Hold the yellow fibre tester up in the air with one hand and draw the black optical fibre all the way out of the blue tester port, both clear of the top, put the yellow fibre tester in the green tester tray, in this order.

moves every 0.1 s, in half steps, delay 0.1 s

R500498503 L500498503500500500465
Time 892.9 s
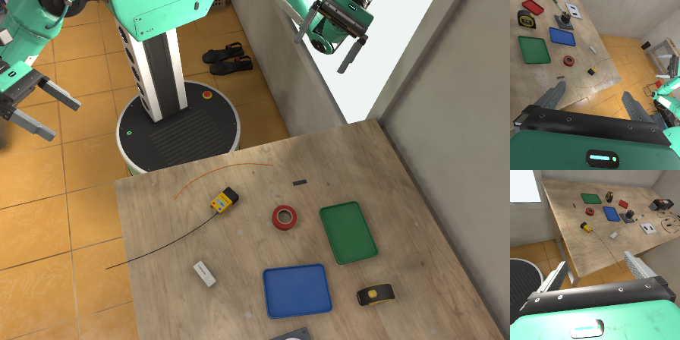C562 R417651356576558471497458409110e329696395 L546641395452555432413461530110e573692476

L491508495499502499500e506498511
L480524481496506496500e509500520
L467542465493510493500e495516509
L457554453490514490500e474530492
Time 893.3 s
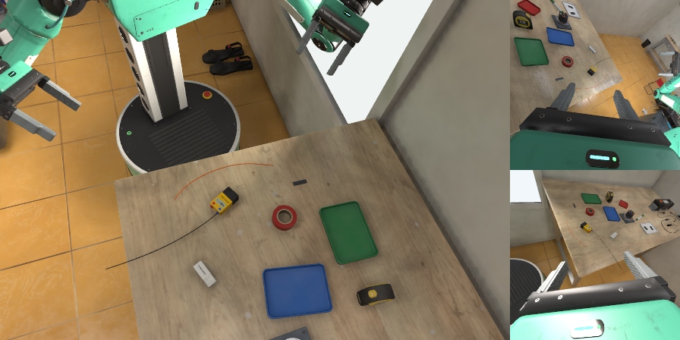C562 R417651356576558471497458409110e329696395 L543645392451555433413463533075e574692479

L451562447488516489500e463536484
L447564446488516489500
L447566446488514489500
L448564447490514487500
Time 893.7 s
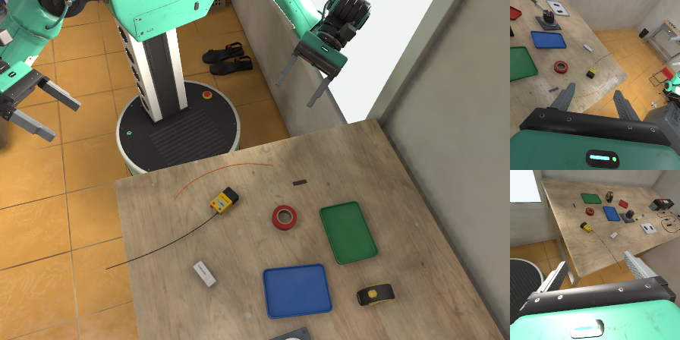C562 R417651356576558471497458409110e329696395 L532659379447554435415474546075e567699476

L448564447490516487500
L448564444488516489500
L449566446488516489500e457524478
L451564447488514489500
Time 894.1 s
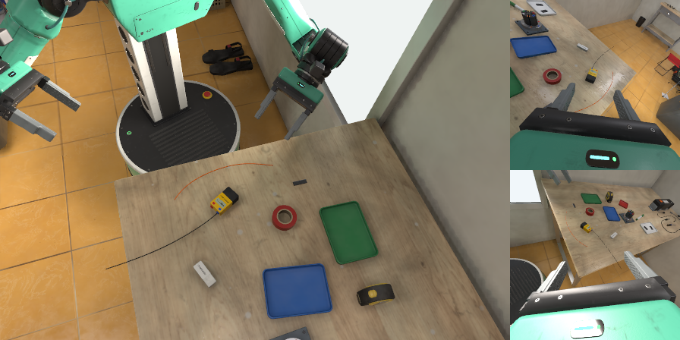C562 R417651356576558471497458409110e329696395 L520674367445554437420485558075e560704472

L452558451488514489500
L457552456490512490500
L464544463491510492500
L470536471493508493500
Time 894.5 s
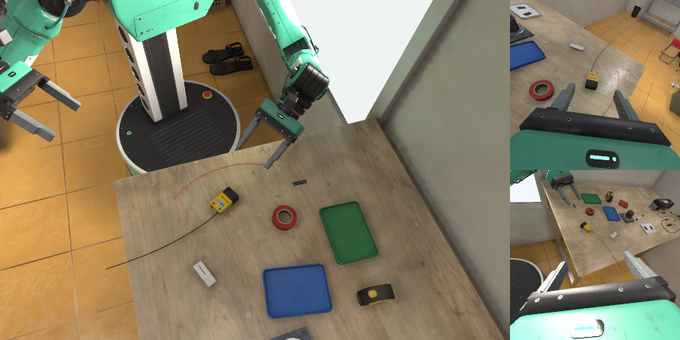C562 R417651356576558471497458409110e329696395 L510687356442554439426496567075e552707467

L483522483496506496500
L494508494
hold
hold
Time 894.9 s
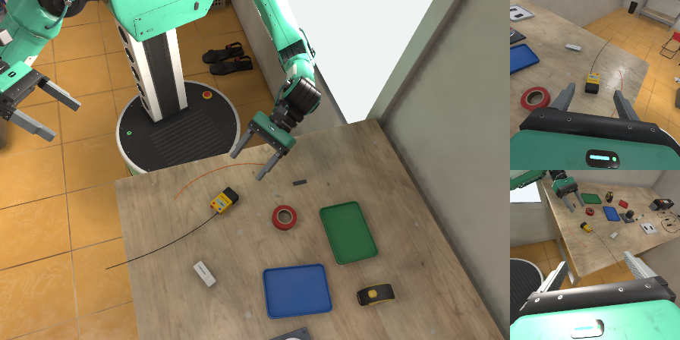C562 R417651356576558471497458409110e329696395 L507692352442554440428500570075e550708465

hold
hold
L501496504
hold
L501496504
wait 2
L499502501
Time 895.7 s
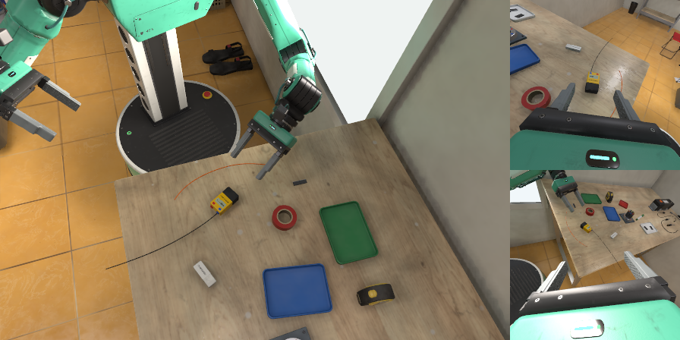C562 R417651356576558471497458409110e329696395 L507691352442554440428500569075e550708465

L489520492
L480538481
L473552474e467516491
L470556471e463518489
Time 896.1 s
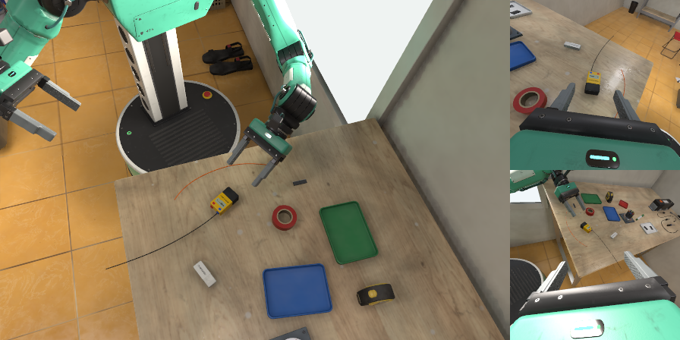C562 R417651356576558471497458409110e329696395 L504697349442554440428500569075e548709464

L470554471
L474550475
L480540481
L486526486
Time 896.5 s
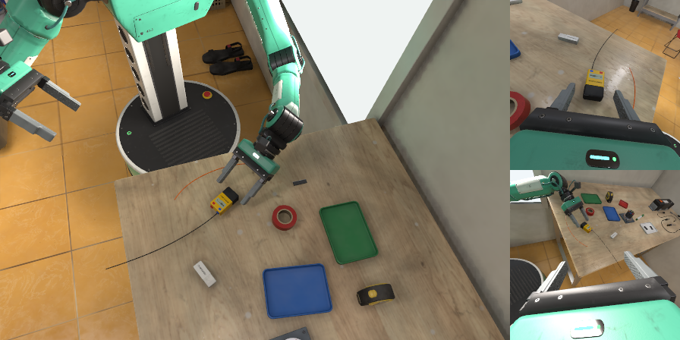C562 R417651356576558471497458409110e329696395 L498709343441554440428500570075e541712462

L493512493
hold
L500498503
hold
R501498501499500499460 L500498503500500500460
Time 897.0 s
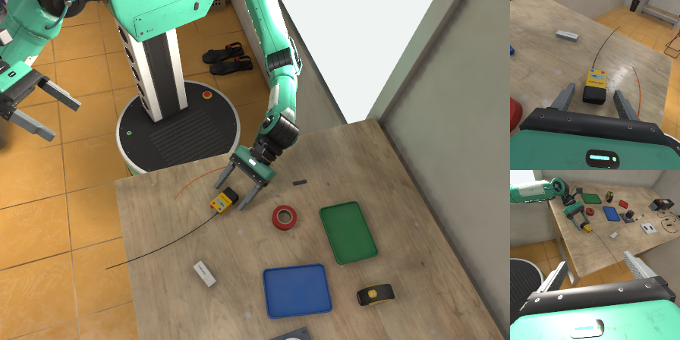C562 R417651356576558471497458409110e329696395 L496712341442554440428500569075e539713461

R514500494491498497460 L501498501500500500460
R528504485486496495460 L501498501500500500460
R542506477479494491463 L500498503500500500460
R552508472474492489500 L500498503500500500490
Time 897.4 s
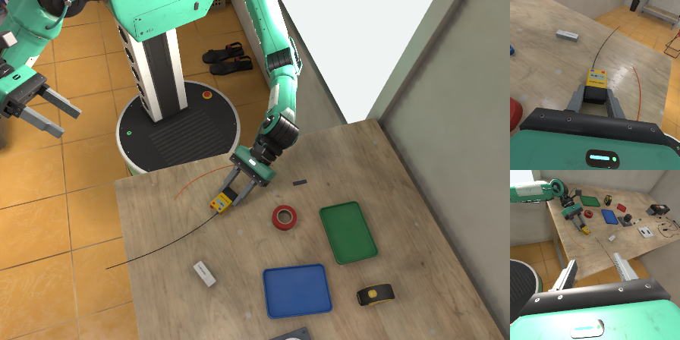C562 R420651354578555469497453412064e331698395 L496712341442554440428500569039e539713461

R556508471471492486500 L500498503499500501490
R557508469470492485500 L500496503499500501490
R556508468469492486500 L500480503
R556508468470494488500 L500460503
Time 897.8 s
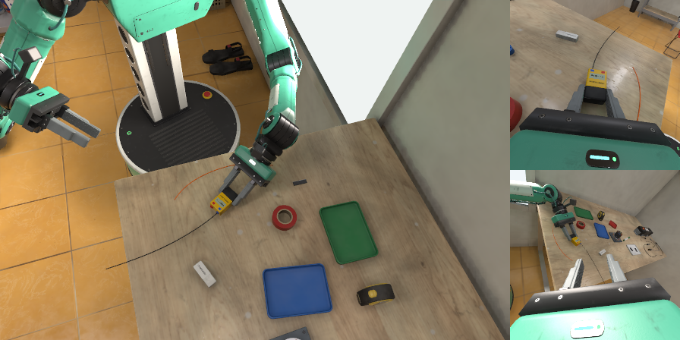C562 R432654347585540465497437423045e338706396 L496712341441554440428500569039e539713461

R556508471471492486500 L500436503e507480479
R556508471470492485500 L501420504e508474474
R556508471469492486500 L500408503e512468467
R556508471469492486500 L500404503e512462464
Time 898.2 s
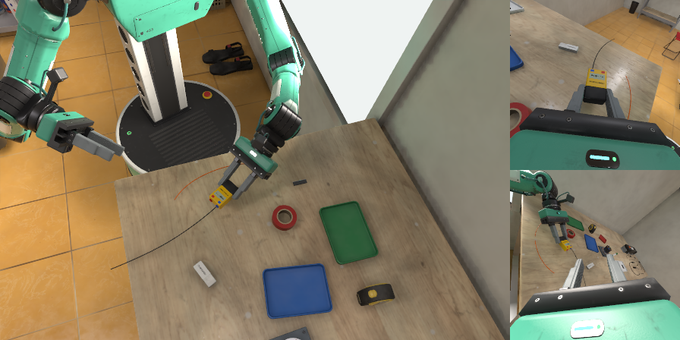C562 R444656340590523463494422438045e347713398 L496700341442554439428500569039e541709458

R556508471470492485500 L500404503e513460463
R557508472471492486500 L500404503e512456462
R556508473471492486500 L500408503e511456463
R553506473471492486500 L500412503e508456466
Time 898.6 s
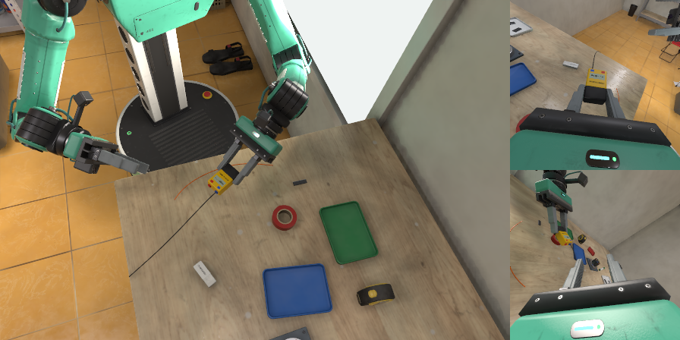C562 R457658333594505466489411457045e357719399 L496679341442554440428500569039e544700450

R548506476473494488500 L499424504e506460470
R542506479477494489500 L499438504499502499500e504466476
R534504485483494492500 L501454504
R527502490486496495500 L501466504500500500500
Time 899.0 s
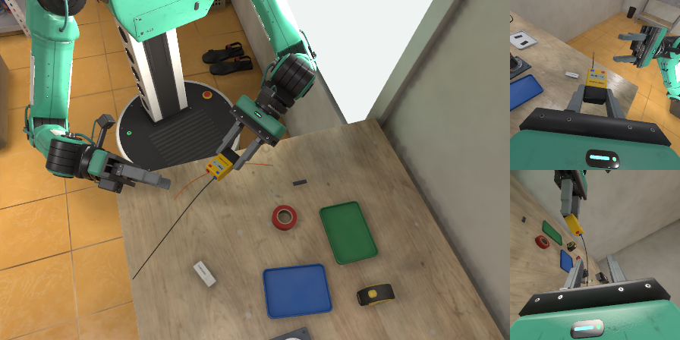C562 R467659327595489472481405474045e366723398 L496663341441554440428500570039e545692444

R515500495491498497500 L500482503
L500492503
hold
hold
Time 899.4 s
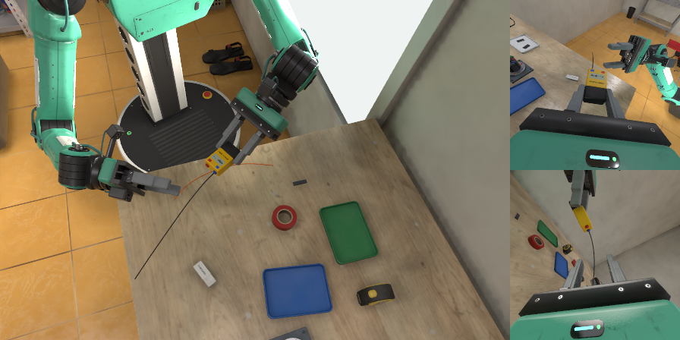C562 R471660325595485474479404480045e370723397 L496659341442554440428500570039e546689442

hold
hold
R500496506
hold
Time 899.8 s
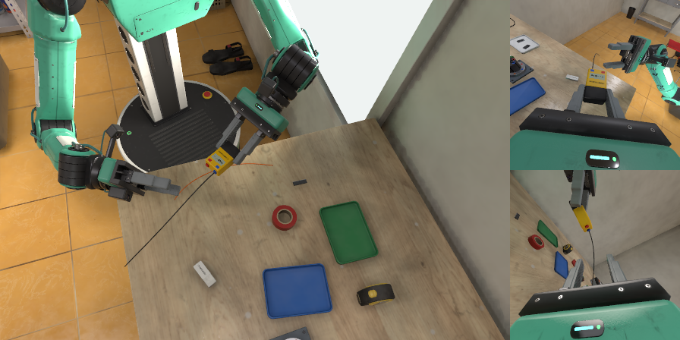C562 R471660325595485474479404480045e370723397 L496659341442554440428500570039e546689442

L500498503
hold
hold
hold
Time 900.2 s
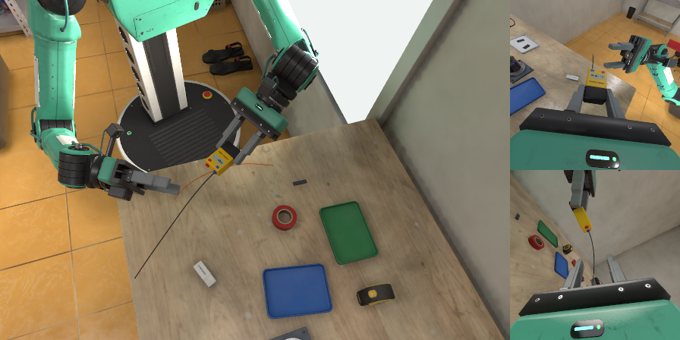C562 R471660325595485474479404480045e370723397 L496659341442554440428500570039e546689442

hold
hold
hold
hold
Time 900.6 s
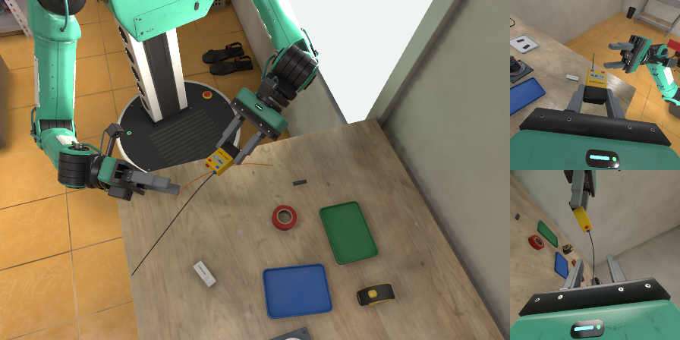C562 R471660325595485474479404480045e370723397 L496659341442554440428500570039e546689442

R503496503
R518494501499498499500
R537492496499496499500
R549490495500494500500
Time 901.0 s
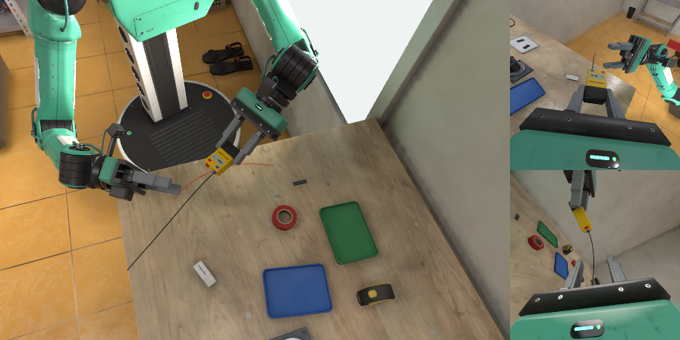C562 R472659325596484475479404480045e371723396 L496659341442554440428500570039e546689442

R554490493500494500500
R551490493500494500500
R545490496500494500500
R535492498500496500500
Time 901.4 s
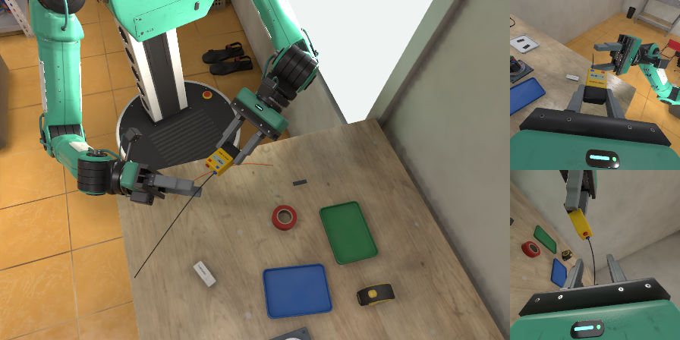C562 R483658323597484479480404479045e379721390 L496659341442554440428500570039e546689442

R527494498500496500500
R514496500
R506496503
hold
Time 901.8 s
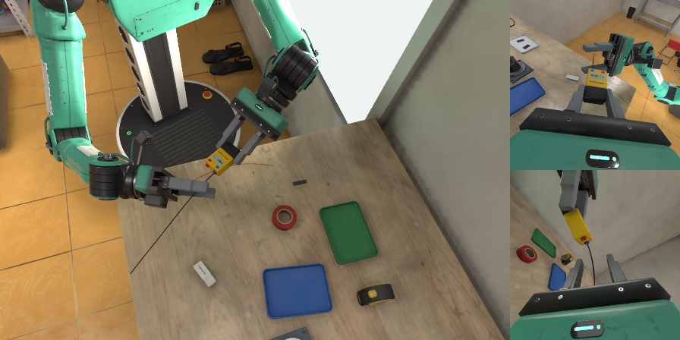C562 R489657322597484482480404478045e384720387 L496659341442554440428500570039e546689442

hold
R500498503500500500460
R500498503500500500460
R500498503500500500463
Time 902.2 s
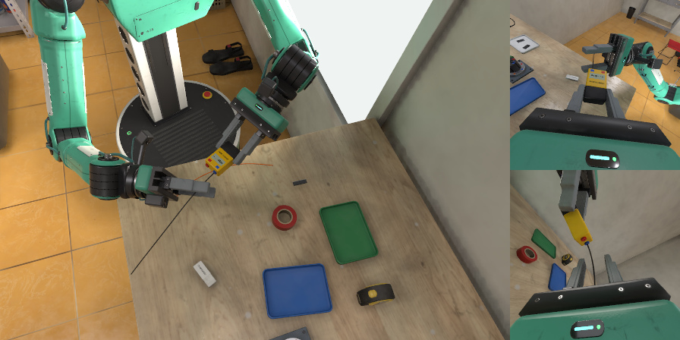C562 R489657322597484482480405478026e384720387 L496659341442554440428500570039e546689442

hold
hold
R501498501
hold
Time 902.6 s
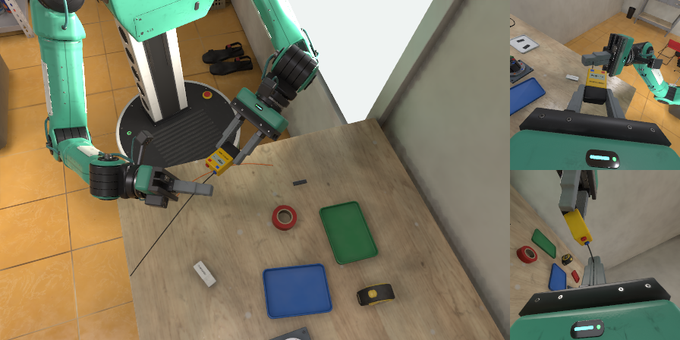C562 R489657322597484482480405478000e384720387 L496659341442554440428500570039e546689442

hold
R501496504499502501500 L500496503501500499500
R499496504489504512500 L500492503508500491500
R496496504482506519500e485486480 L500488503514500486500
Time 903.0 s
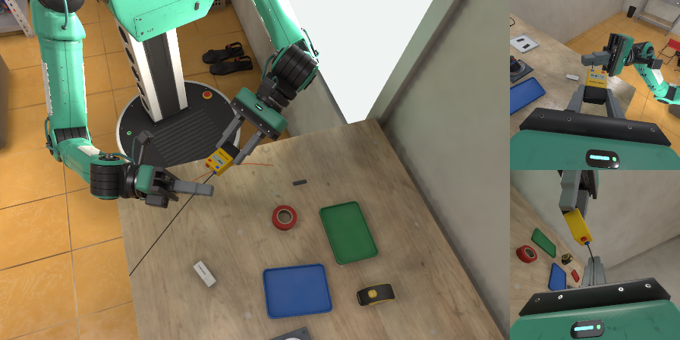C562 R490657322597485481481404479000e384720387 L496659341442556441428500570039e546689442

R491498497488504513500 L500490503510500490500
R489498492
R486498486499500501500
R481500485 L501496504500500500500
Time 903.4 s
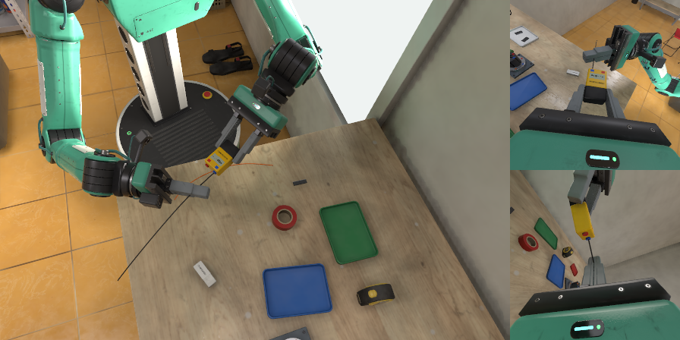C562 R488657321598491480488402487000e381718384 L496658341446563444428500570039e547683439

R477500481 L500496503
R476502479
R477502481
R480500483
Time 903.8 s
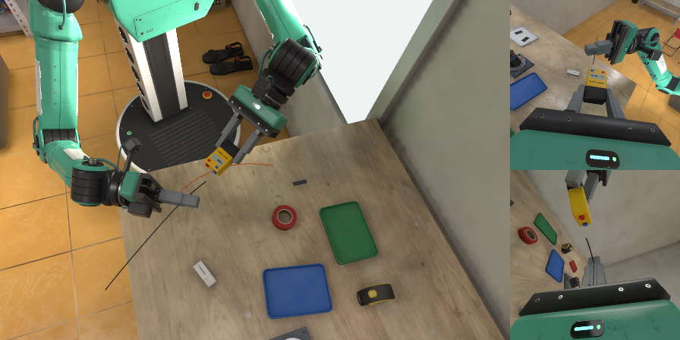C562 R483658316598491480489401487000e378717383 L496658341446563444428500570039e547683439

R489498492
hold
hold
hold
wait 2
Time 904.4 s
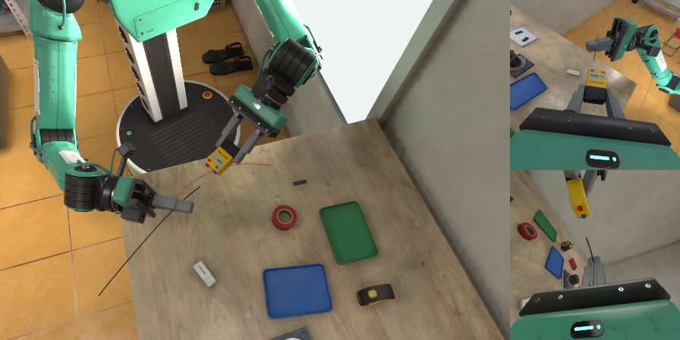C562 R481658314598491480489401487000e377716383 L496657341446563444428500570039e547683439

hold
hold
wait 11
R504510507509500508500 L517504500500494500500
R510524515517500517500 L534512494497488500500
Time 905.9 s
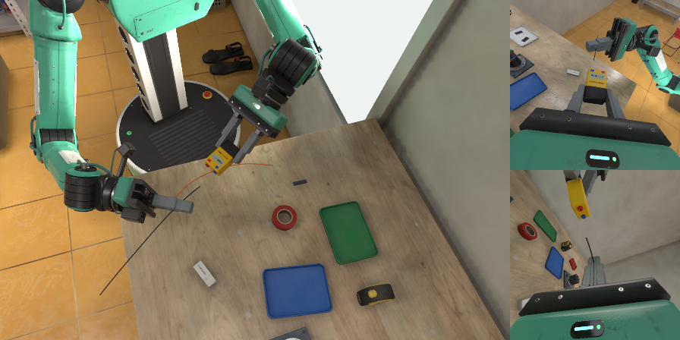C562 R481658314598492480489402486000e377716383 L497658341446563444428500569039e547683439

R513530521520498522500 L548518491497484500500
R513534521523496525500e490482482 L558522489499480501500
R513536521523498525500 L569526486496478501500
R513536524523498525500 L573528484496476501500e512522525
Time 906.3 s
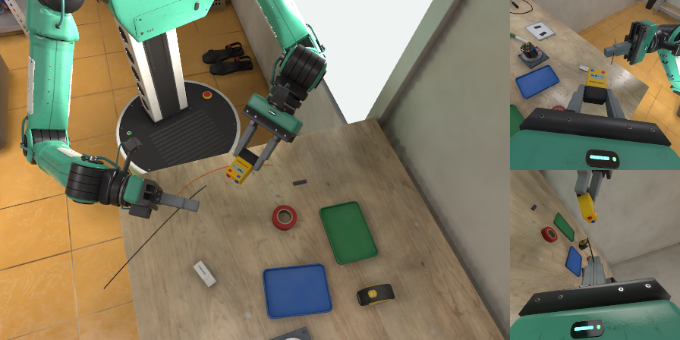C562 R483666318598512482506405470000e373713379 L508662338454562437419500559039e550686443

R513534524525498526500 L575528486496474501500e509522522
R510534524526498525500 L576528484497474500500e510518521
R510534524525498524500 L576530484497476500500
R509534522523498525500 L575528486496476501500
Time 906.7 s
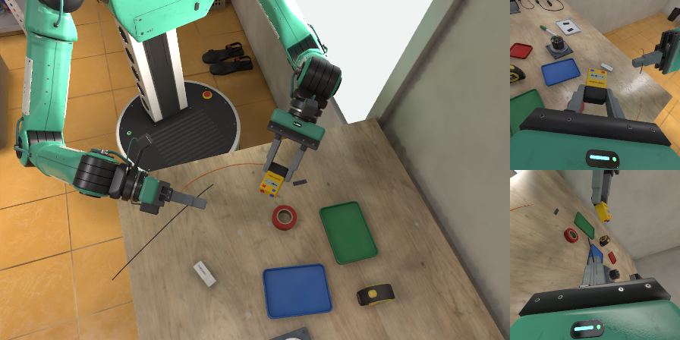C562 R486674322593533487524415453000e372709375 L525669334466560428410501543039e553690448

R510534524525498526500 L575526486496474501500
R512532525525496526500 L575528486497474500500
R512532525525496524500 L575530486497474500500
R509534525525498524500 L575528486496474501500
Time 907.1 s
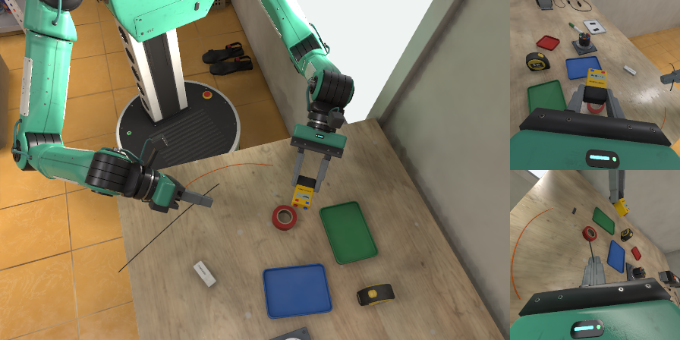C562 R488682327585553497541431440000e374704370 L541676331480558421403501525039e555693452

R510534527523498525500 L575528486496476501500
R509530525523498525500 L573532487496476501500
R509532525525498526500e536490485 L569538489497474500500e490514504
R510532524526498525500 L565544490497474500500
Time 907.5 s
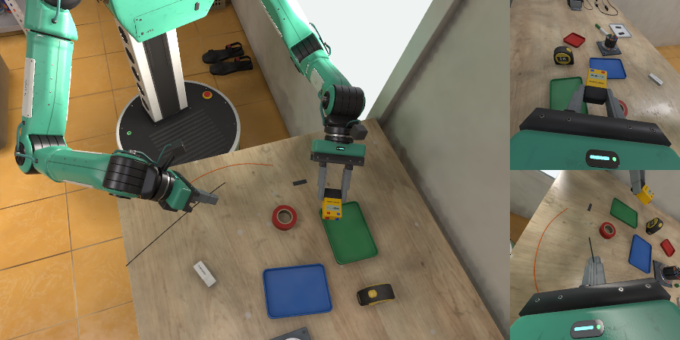C562 R490690332574567509552452430000e379701366 L558684327495556417400501507039e556695455

R513532527525496524500 L554548490497484500500
R513536529523496525500 L542554494
R518542531523498525500 L534552497
R522544532522498521500 L527548498
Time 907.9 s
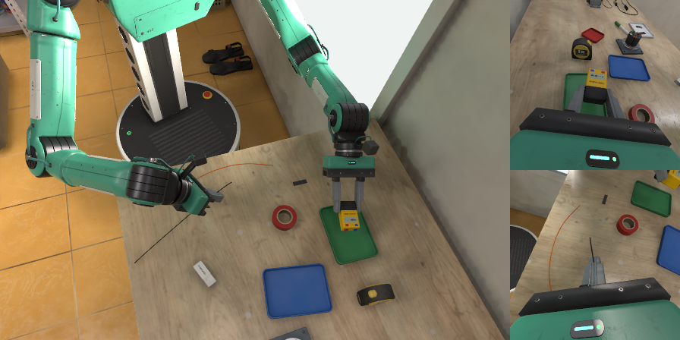C562 R493698337559577524561477424000e387699364 L569695325503555417400501497039e555697457

R520540528519498518500 L518542498
R517534522514498517500 L511538500
R513524518512500514500 L508530500
R510516515509500508500 L507520501
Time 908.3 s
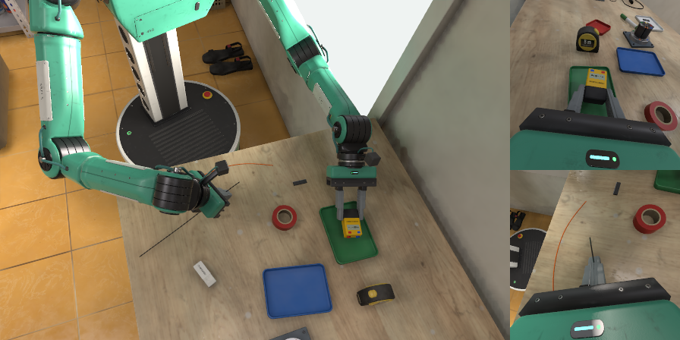C562 R497707342548581535564496423000e394699363 L573705324503555417400501497039e554699458

R503508508504500504500 L504510501
hold
R500498503
hold
hold
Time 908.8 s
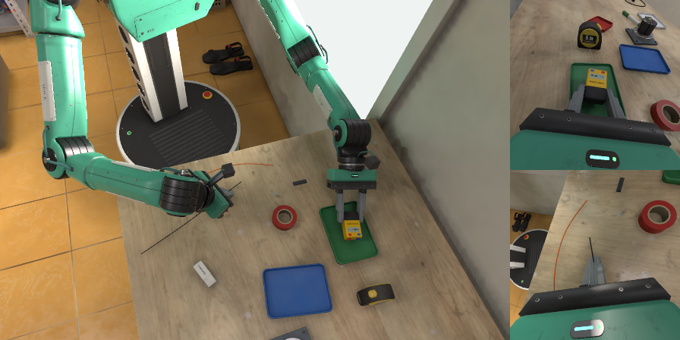C562 R498709344545581537564500423000e396699363 L573707324503555417400501497039e554700459

hold
hold
L497496503
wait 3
R499498501500500500525 L500500503
L500504503
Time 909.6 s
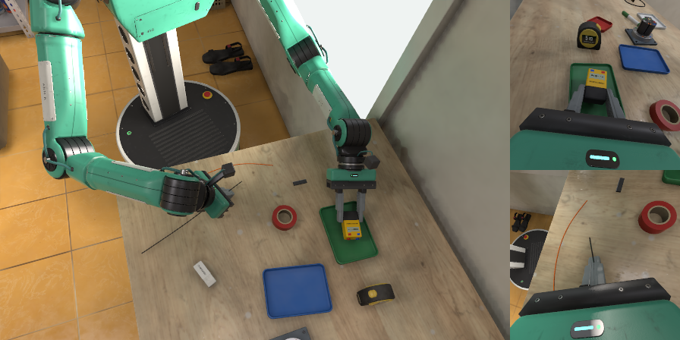C562 R498709344545581537564500423000e396699363 L573707324503555417400501497039e554700459

L500508500
L500508500
L500508503
L499510504
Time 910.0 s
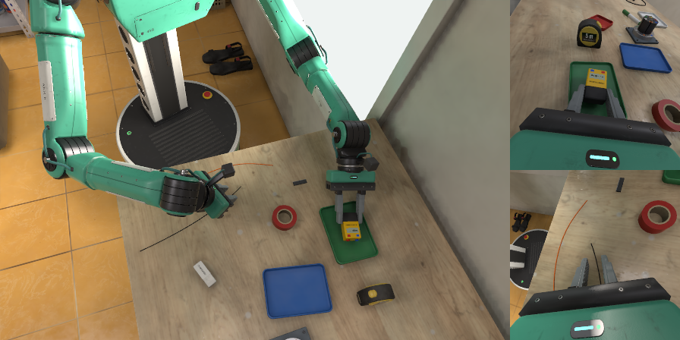C562 R498709344545581537564500423025e396699363 L573709324503555417400501497039e554700459

L500510503
L500508503
L499508501
L500498503500500500500
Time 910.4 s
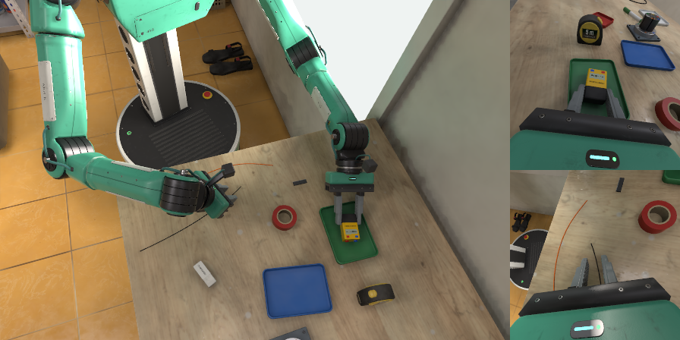C562 R498709344545581537564500423025e396699363 L573711324503555416400501497039e553701459

hold
hold
L499498501
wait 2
L500498503500500500521
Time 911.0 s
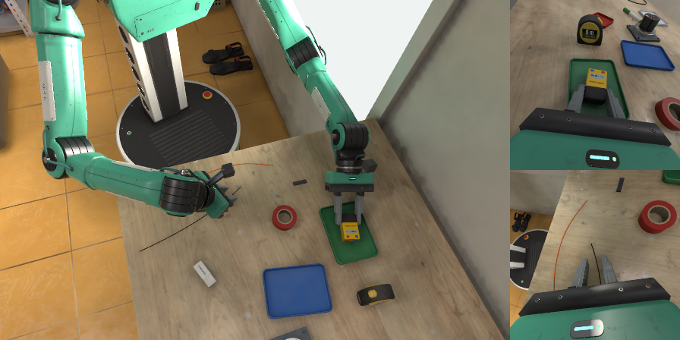C562 R498709344545581537564500423025e396699363 L573711324503555416400501497039e553701459

hold
hold
hold
L499496501
R497484500503500497500 L497486506
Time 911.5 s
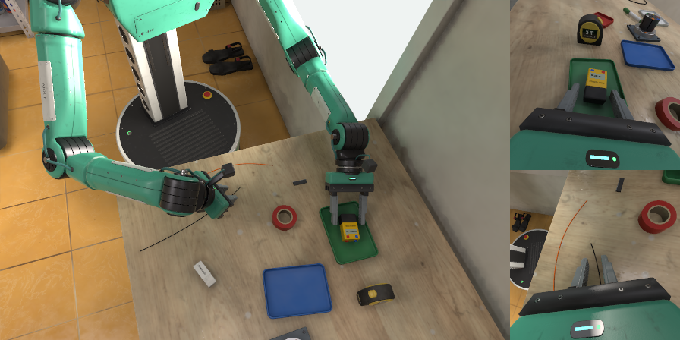C562 R498709344545581537564500423025e396699363 L573711324503555416400501497060e554701459

R493464496505500491500 L499470513
R487440493510500487500 L500450523
R484422490512500484500 L499432527
R484418490514500483500 L499422530
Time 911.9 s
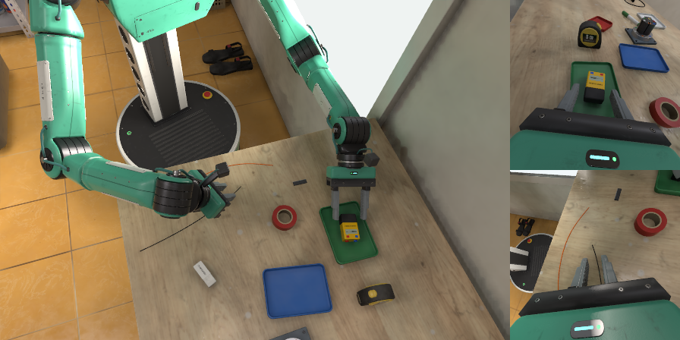C562 R497702343550577541564500423025e395698362 L573705327503555416400501497060e555700461

R486422489514500483500e507490493 L499422533
R487430490512500484500 L498428528
R490440493510500487500 L499440524
R491460497507500493500 L499460516
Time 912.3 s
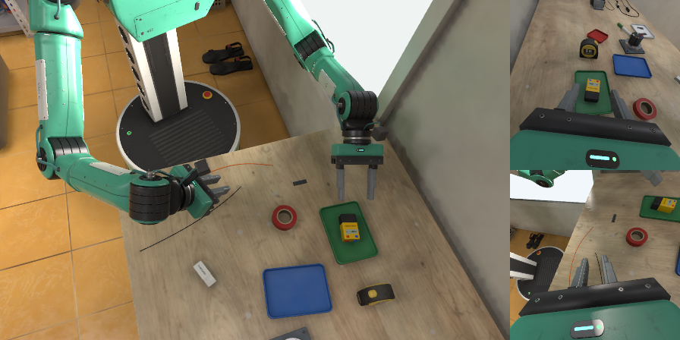C562 R493685340559565548564500423025e395696360 L573689333503555416400501497060e560697463

R496482499 L499482507
L500496503
hold
hold
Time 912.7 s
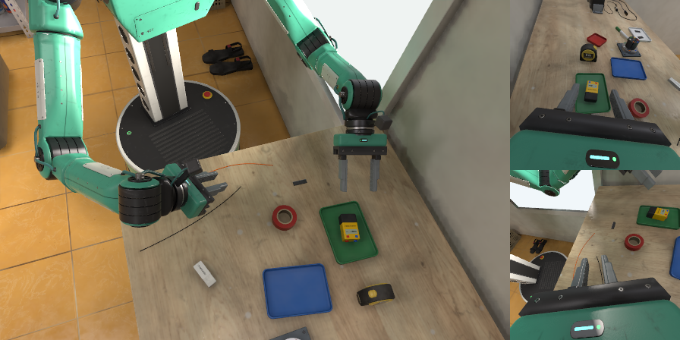C562 R492680339561562550564500423025e395694360 L573684334503555416400501497060e562696463

hold
hold
R500498503
hold
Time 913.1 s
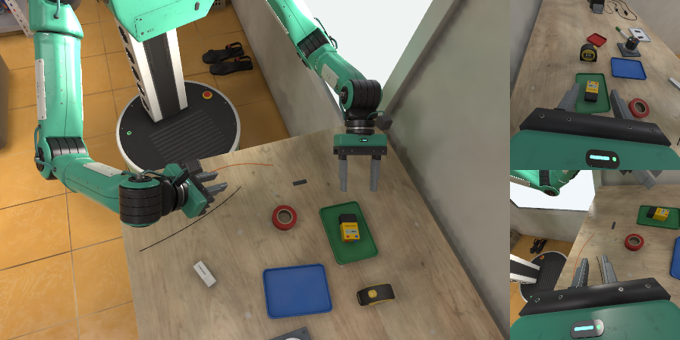C562 R492680339561562550564500423025e395694360 L573684335503555416400501497060e562696463

hold
hold
hold
hold
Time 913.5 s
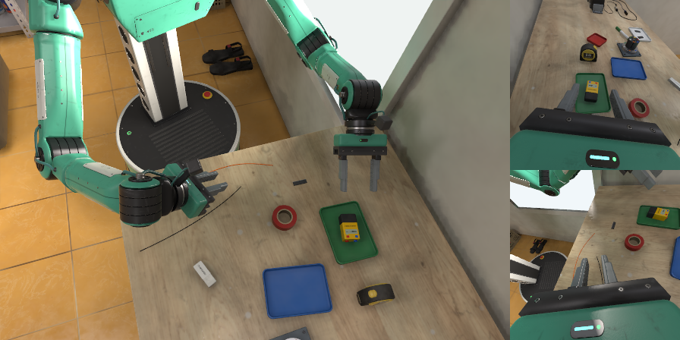C562 R492680339561562550564500423025e395695360 L573684334503555416400501497060e562696463

done
